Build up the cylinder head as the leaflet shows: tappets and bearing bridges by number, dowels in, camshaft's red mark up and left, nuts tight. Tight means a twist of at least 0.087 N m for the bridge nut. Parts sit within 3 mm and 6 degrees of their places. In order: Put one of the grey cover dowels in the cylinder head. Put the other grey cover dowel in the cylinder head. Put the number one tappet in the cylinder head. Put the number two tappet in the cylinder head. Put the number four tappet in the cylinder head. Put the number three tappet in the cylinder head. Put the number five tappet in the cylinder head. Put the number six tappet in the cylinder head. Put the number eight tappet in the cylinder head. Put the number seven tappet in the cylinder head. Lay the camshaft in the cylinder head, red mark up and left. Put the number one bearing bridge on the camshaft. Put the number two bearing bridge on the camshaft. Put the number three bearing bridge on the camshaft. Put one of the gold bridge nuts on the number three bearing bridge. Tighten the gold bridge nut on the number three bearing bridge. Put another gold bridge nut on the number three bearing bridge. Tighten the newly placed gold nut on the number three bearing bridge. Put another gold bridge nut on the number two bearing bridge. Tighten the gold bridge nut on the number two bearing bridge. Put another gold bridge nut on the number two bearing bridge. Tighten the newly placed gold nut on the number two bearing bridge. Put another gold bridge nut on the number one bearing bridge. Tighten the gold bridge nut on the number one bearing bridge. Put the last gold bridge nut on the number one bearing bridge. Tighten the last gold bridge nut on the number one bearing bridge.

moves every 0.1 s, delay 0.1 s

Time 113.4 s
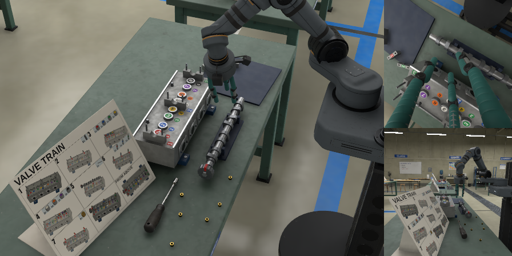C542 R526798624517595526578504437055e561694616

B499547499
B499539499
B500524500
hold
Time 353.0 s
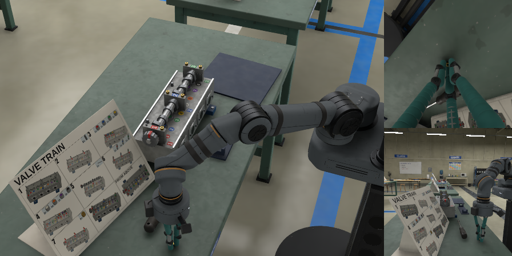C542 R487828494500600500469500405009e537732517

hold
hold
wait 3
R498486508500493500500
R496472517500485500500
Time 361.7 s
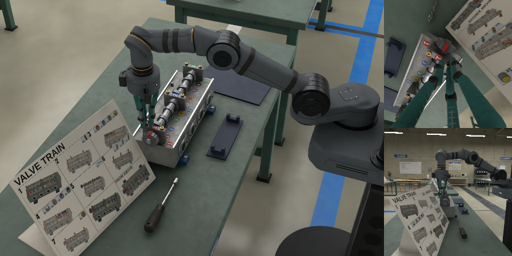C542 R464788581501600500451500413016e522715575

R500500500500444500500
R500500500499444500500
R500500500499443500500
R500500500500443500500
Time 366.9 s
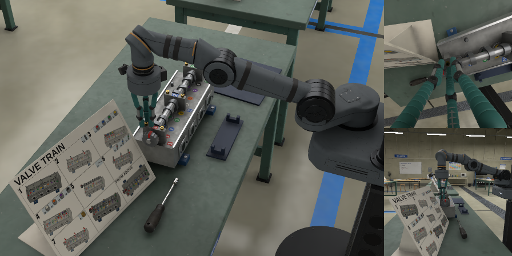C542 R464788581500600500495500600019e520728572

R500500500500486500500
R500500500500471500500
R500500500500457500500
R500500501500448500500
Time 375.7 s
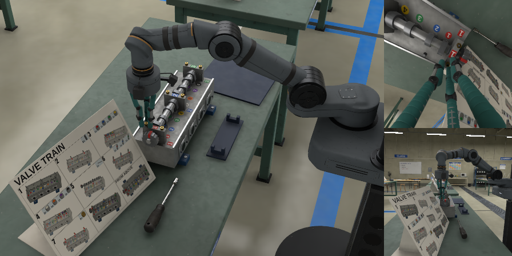C542 R464789581500600500590500456016e522710580

R500500500499444499500
R500500500500445500500
R500500500500457500500
R501500500500471500483
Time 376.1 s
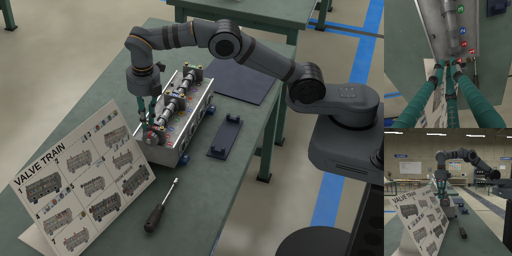C542 R464789581501600500593499537016e522711582

R500500500500485500500
R500500499500495500500
R500500500
hold
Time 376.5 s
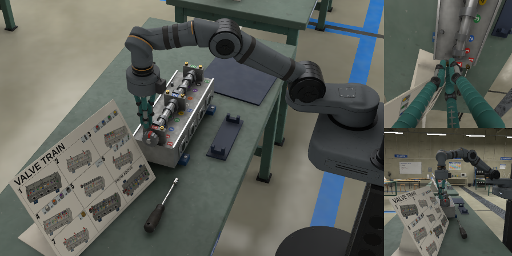C542 R464789581500600500584500555009e522711582

hold
hold
hold
R501500500500503500500
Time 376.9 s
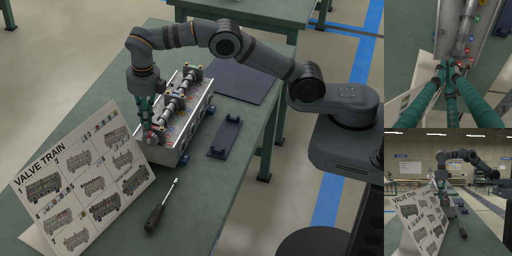C542 R464789581500600500584500555008e522711582

R501500500500515500500e500499495
R501500500500529500500
R501500500500542500500
R501500500500552499500
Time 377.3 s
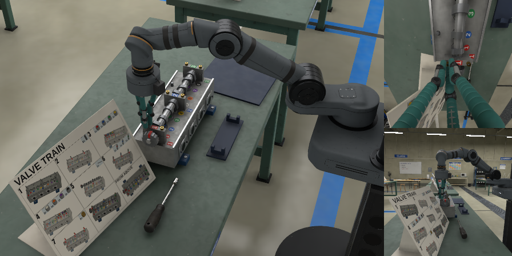C542 R464789581500600500594500534008e522710581

R501500500500556499500
R501500500500557500500
R501500500500557500500
R501500500500557500500
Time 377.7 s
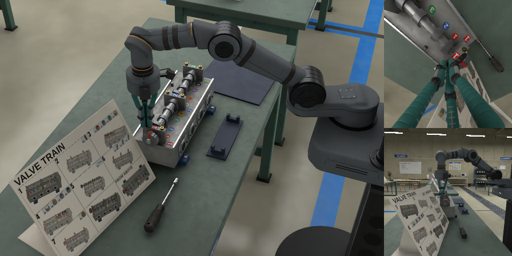C542 R464789581500600500583500445008e522711578

R501500500500557500500
R501500500500556500500
R501500501500556499500e500507494
R501500501500557499500
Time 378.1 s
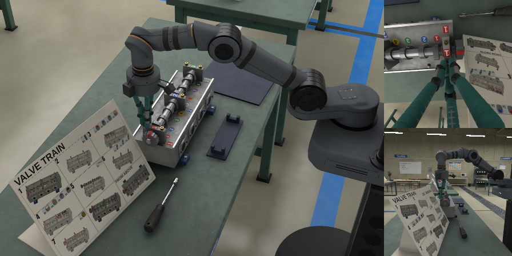C542 R464789581500600500511500401008e522712576

R501500500501557500500
R501500500501556500500
R501500500500556500500
R501500501500557500500e500511495
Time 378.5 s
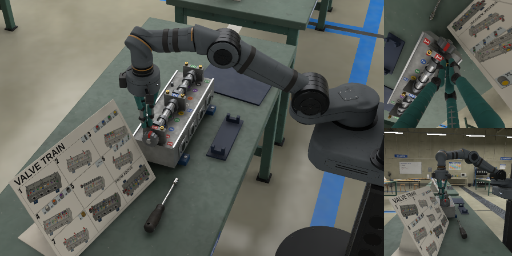C542 R464789581501600500431500427008e522715574

R501500501500557500500
R501500501501556500500
R501500501501556499500
R501500501500556500500
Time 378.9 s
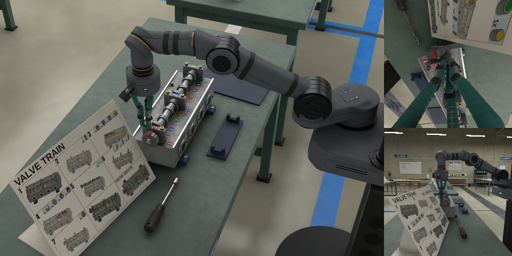C542 R464789581500600500400500495008e522719573

R501500501500557500500
R501500501501557500500e496513498
R501500501501556499500
R501500501500554500500
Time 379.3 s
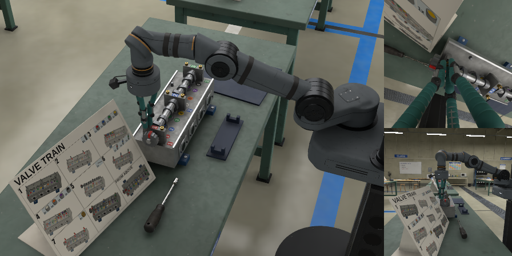C542 R464789581500600500432501573008e521723572

R501500501500543500500
R501500501500530500500
R501500501500516499500
hold
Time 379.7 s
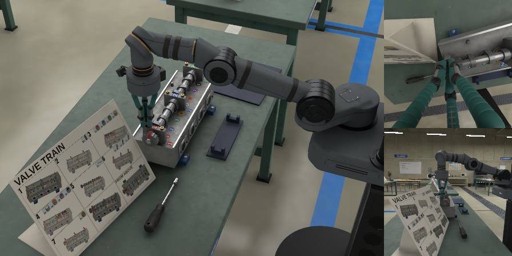C542 R464789581500600500493500600008e520727572

hold
R501500501501499500510
R501500501501499500508
hold
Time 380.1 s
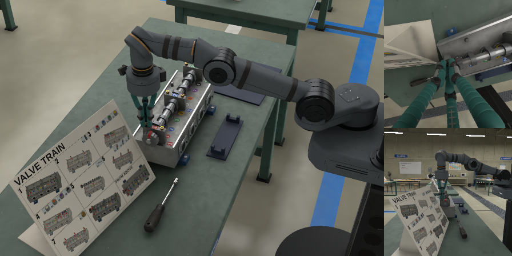C542 R464789581501600500495500600010e520727572

hold
R500500499500497500500
R500499499500485500500e501500499
R500499499499471500500
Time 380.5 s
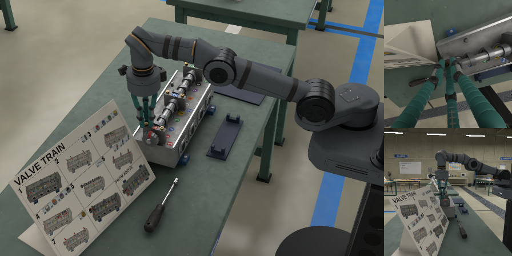C542 R464789582501600500493500600016e520727572

R500500500499458500500
R500500501500448500500
R500500500500444500500
R500500499500444500500
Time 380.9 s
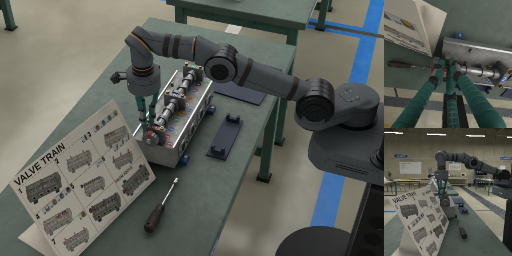C542 R464789582501600500437501578016e521724572

R499500500500444500500
R500500500499444500500e501492503
R500500501499444500500
R500499500499444500500
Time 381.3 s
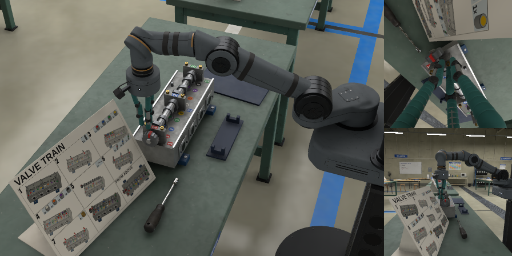C542 R464789581501600500400501492016e521718573

R500499499500443500500
R500500500500443501500
R500500500499444500500
R500500501499444500500e500497504
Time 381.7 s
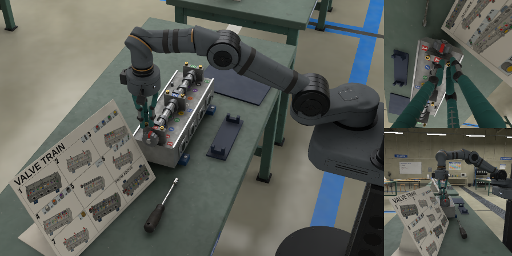C542 R464789581501600500434501425016e522714574

R500501501500444500500
R500500499500444500500
R500499499500443500500
R500500501500443500500
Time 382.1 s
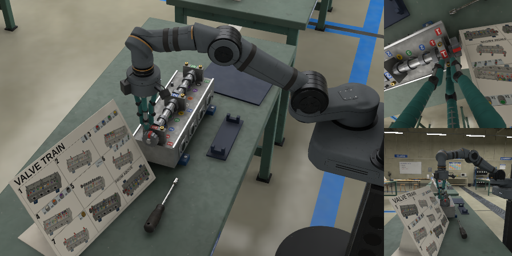C542 R464789581500600500525500403016e522711577

R500501500500444499500
R500500500500444499500
R500500500499444500500
R500500500499444500500
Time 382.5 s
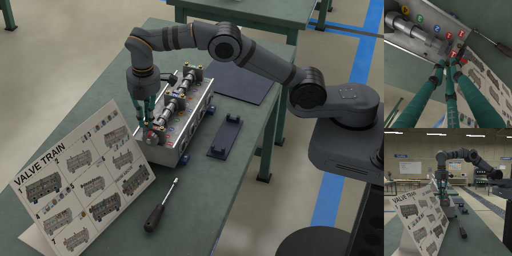C542 R464789581501600501590500456016e522710579

R500500500500443500500
R500500500500445500500
R500500500500457500500
R500500500499471500483
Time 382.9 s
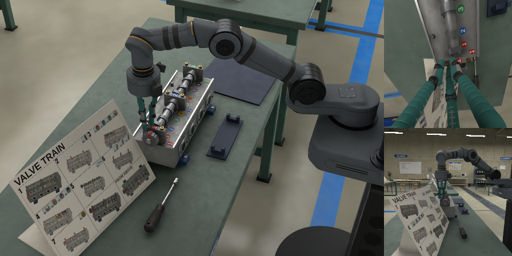C542 R464789581500600500596499529016e522710581

R500500500500485500500
R500500500500495500500
hold
hold
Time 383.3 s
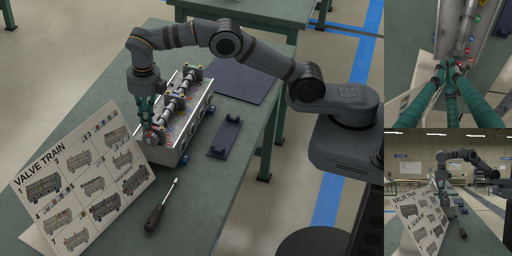C542 R464789581500600500583500555009e522710582

hold
hold
hold
R501500501500503499500
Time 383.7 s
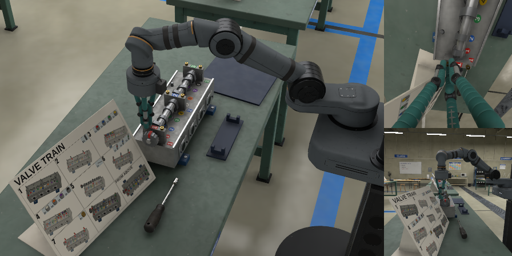C542 R464789581500600500584500555008e522710582

R501500500500515499500
R501500500500529500500
R501500500500542500500
R501500501500552500500
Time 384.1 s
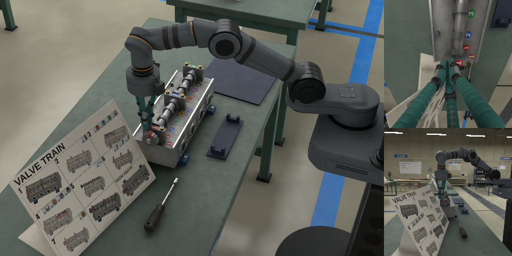C542 R464789581500600500596500527008e522710581

R501500501500556499500e500502492
R501500501500556499500
R501499500501556500500
R501499501501556500500
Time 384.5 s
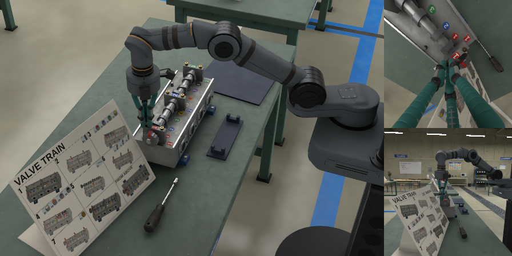C542 R464789581501600500584499445008e522711578

R501499501500556500500
R501499501500557500500
R501499501500556500500
R501499501500556500500
